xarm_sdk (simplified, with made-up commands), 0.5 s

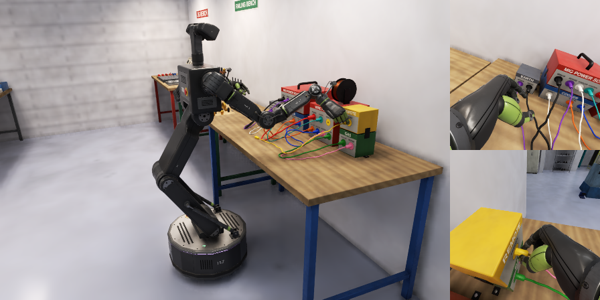R 656 -460 981, 58 -3 -82, -7 -100 -1, 2, tips 14 37 123, 16 62 126, 7 46 62, -10 43 56, -22 42 51. L 461 352 1026, 41 -66 -63, -85 -53 -1, 18, tips 15 -23 124, 16 -70 125, 6 -43 74, -10 -40 66, -22 -39 59. Base. Camera -481 -1788 1457, 31 89 -34, 94 -35 -5
right.set_servo_cartesian([656.3, -460.4, 981.1, -179.3, -35.2, -4.3])
right.set_gripper_position(15)
right.move_thumb(13.5, 36.8, 123.2)
right.move_index(15.6, 61.6, 125.5)
right.move_middle(6.5, 45.5, 62.3)
right.move_ring(-10.0, 43.2, 55.8)
right.move_little(-21.8, 42.1, 50.9)
left.set_servo_cartesian([461.1, 352.2, 1026.3, -179.2, -51.2, -58.9])
left.set_gripper_position(162)
left.move_thumb(15.3, -23.2, 124.4)
left.move_index(15.6, -70.0, 125.0)
left.move_middle(5.8, -43.2, 74.0)
left.move_ring(-9.8, -39.9, 66.2)
left.move_little(-21.6, -39.0, 59.0)
base.move(0.0, 0.0, 0.0)

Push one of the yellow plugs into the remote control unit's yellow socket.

right.set_servo_cartesian([655.5, -459.1, 981.2, -179.1, -35.3, -4.0])
right.set_gripper_position(111)
right.move_thumb(13.3, 26.4, 123.5)
right.move_index(15.0, 70.3, 125.4)
right.move_middle(6.5, 45.0, 64.9)
right.move_ring(-10.0, 42.2, 57.8)
right.move_little(-21.1, 41.0, 51.9)
left.set_servo_cartesian([461.1, 352.5, 1026.0, -179.1, -51.3, -59.0])
left.set_gripper_position(164)
left.move_thumb(15.2, -23.2, 124.4)
left.move_index(15.4, -70.2, 125.0)
left.move_middle(5.7, -43.2, 74.1)
left.move_ring(-9.9, -39.8, 66.3)
left.move_little(-21.4, -39.0, 58.5)
